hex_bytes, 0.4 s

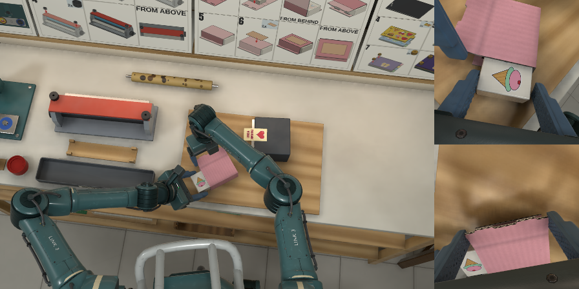R -19 1445 483, 9 98 -17, 88 0 47, 95. L -57 1463 392, 64 69 34, 48 -1 -88, 65. Base. Camera 1496, 0 94 34, 100 0 0

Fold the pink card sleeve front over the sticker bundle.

8008008008008008002E97447DA7297E981580969D800800800
